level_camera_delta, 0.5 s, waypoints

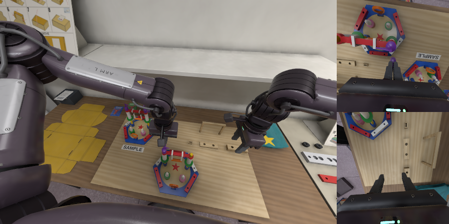R 284 431 223, 0 100 -1, 16 1 99, 50. L -19 469 260, 0 100 0, -99 0 12, 2. Base. Camera 621, 0 73 69, 100 0 0

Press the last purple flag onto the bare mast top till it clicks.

R500500500 L541469484500561500498 B500500500
